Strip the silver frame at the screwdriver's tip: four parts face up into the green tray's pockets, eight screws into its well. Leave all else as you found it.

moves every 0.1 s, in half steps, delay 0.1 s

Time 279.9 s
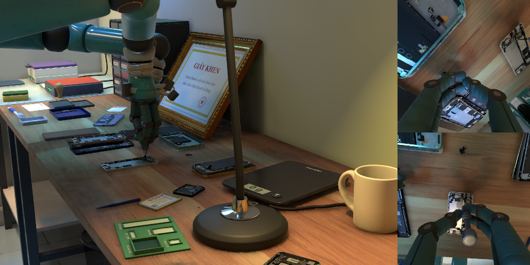C514 R464582561500600500557500418004t500490645i512510646m488512645e467496492 L460588599481595477467472410000t500506645i512496646m488497646e401526635

R500502500
hold
R500504500
hold
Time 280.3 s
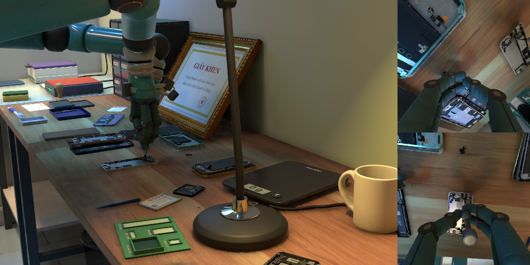C514 R464582561500600500557500418004t500490645i512511646m488512646e467496492 L460588599481595477466472410000t500506645i512496646m488497646e401526635

R500504500
Rt500515493i500490496m500485494
Rt500514493m500486494
Rt500516492i500489495m500485493
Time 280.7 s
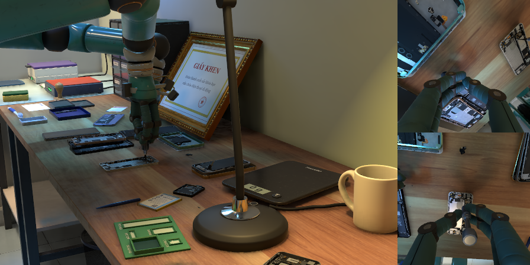C514 R464582561500600500557500418004t500490645i512511646m488512646e467496492 L460588599481595477466472410000t500506645i512496646m488497646e401526635

Rt500518491i500487495m500483493
Rt500519490i500487494m500483492
hold
hold
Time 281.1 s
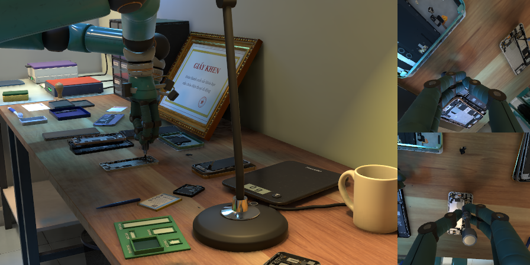C514 R464582561500600500557500418004t500490645i512510646m488512645e467496492 L460588599481595477467472410000t500506645i512496646m488497646e401526635

hold
hold
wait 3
R500500500
R500496500
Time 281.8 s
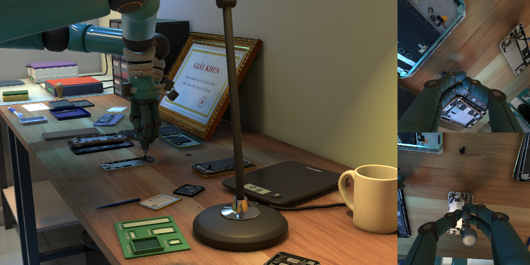C514 R464582561500600500557500418004t500490645i512510646m488512645e467496492 L460588599481595477466472410000t500506645i512496646m488497646e401526635

hold
R498498500t500514494i500491497m500487495
R498502500t500513494i500492497
hold
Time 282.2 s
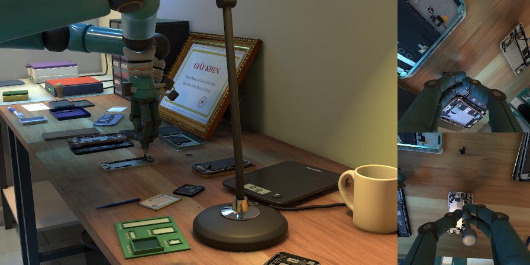C514 R464582561500600500557500418004t500490645i512511646m488512646e467496492 L460588599481595477466472410000t500506645i512496646m488497646e401526635

R500504500
R500504500
hold
Rt500515493i500490496m500485494
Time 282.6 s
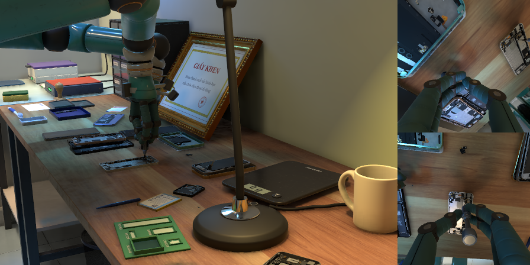C514 R464582562500600500557500418004t500490645i512511646m488512646e467496492 L460588599481595477466472410000t500506645i512496646m488497646e401526635

Rt500517491i500488495m500484493
Rt500519490i500487494m500483492
hold
hold
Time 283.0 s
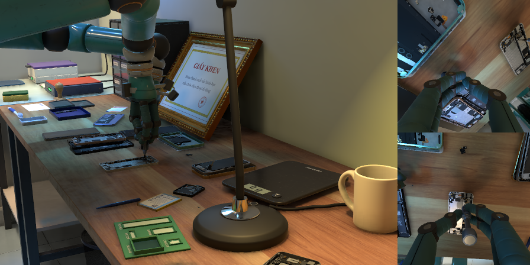C514 R464582562500600500557500418004t500490645i512510646m488512645e467496492 L460588599481595477467472410000t500506645i512496646m488497646e401526635

hold
hold
hold
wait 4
R500500500
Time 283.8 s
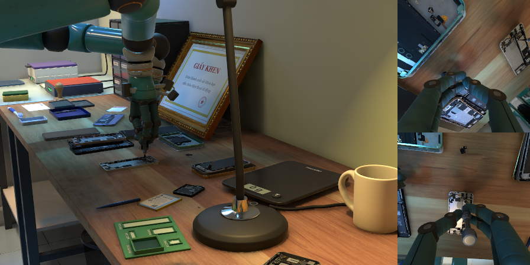C514 R464582562500600500557500418004t500490645i512510646m488512645e467496492 L460588599481595477466472410000t500506645i512496646m488497646e401526635

R500498500
Rt500517492i500489496m500485494
R502498500t500513494i500492497m500487495
R502500500
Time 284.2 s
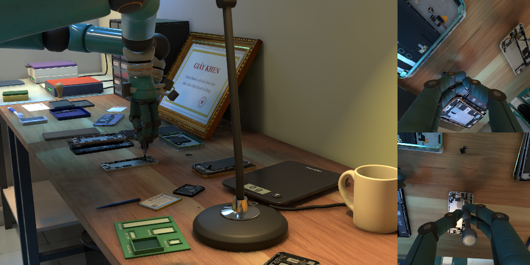C514 R464582561500600500557500418004t500490645i512511646m488512646e467496492 L460588599481595477466472410000t500506645i512496646m488497646e401526635

R500502500
R500504500
R500504500
hold
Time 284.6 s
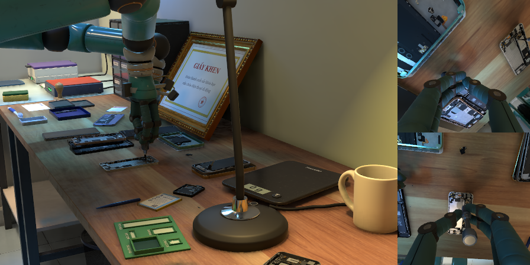C514 R464582562500600500557500418004t500490645i512511646m488512646e467496492 L460588599481595477466472410000t500506645i512496646m488497646e401526635

Rt500515493i500490496m500485494
Rt500517491i500488495m500484493
Rt500519490i500487494m500482492
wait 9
R498504500500470500500e500498502
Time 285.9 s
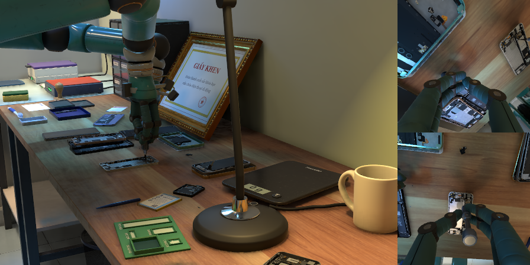C514 R464582562500600500557500418004t500490645i512510646m488512646e467496492 L460588599481595477466472410000t500506645i512496646m488497646e401526635

R498504500500440500500
R498504498500416500500
R497504496500402500500e503508493
R497504496498398500500
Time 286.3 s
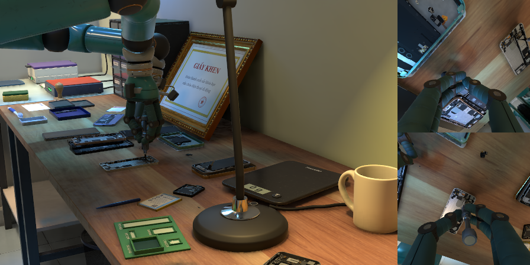C514 R464582562500600500588500453004t500490645i512510646m488512646e467497492 L460588599481595477467472410000t500506645i512496646m488497646e401526636

R497504496498396500500
R499504496500396500500e503510493
R499504496500396500500
R499504496498396500500
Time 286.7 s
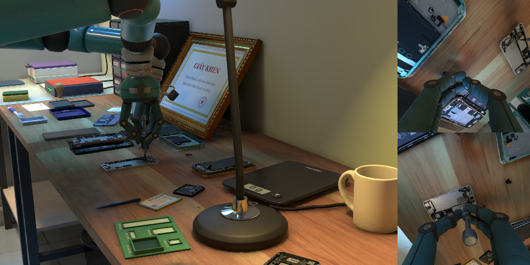C514 R464582561500600500597500526004t500490645i512510646m488512646e468498491 L460588599481595477466472410000t500506645i512496646m488497646e401526636

R501504496498402500500e502508498
R501504496500438500500
R500504498500476500500
hold
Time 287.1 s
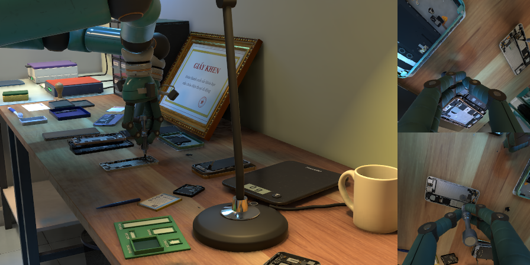C514 R463582560500600500568500573004t500490645i512510646m488512646e468500490 L460588599481595477466472410000t500506645i512496646m488497646e401526635

hold
hold
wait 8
R502504498498470500500
R502504498498438500500
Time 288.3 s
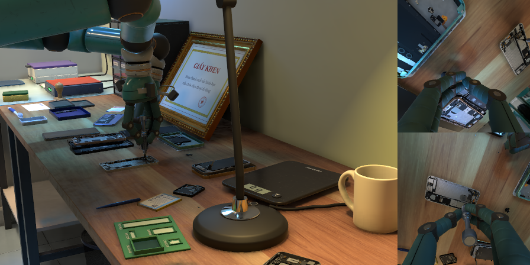C514 R463582561500600500568500574004t500490645i512510646m488512646e468500490 L460588599481595477466472410000t500506645i512496646m488497646e401526635

R502504498500416500500
R503504495500404500500e501504496
R503504495498396500500
R502504498498394500500
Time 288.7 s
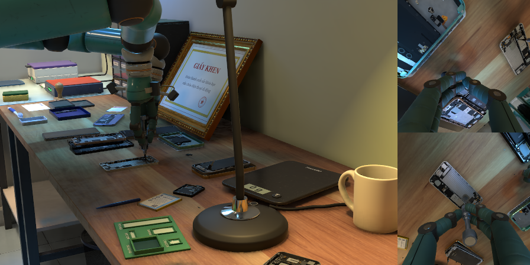C514 R464582560500600500509500600004t500490645i512510646m488512646e469501489 L460588599481595477467472410000t500506645i512496646m488497646e401526635

R502504498498396500500e502510498
R502502500500396500500
R502502500498396500500e500504502
R502500500498402500500
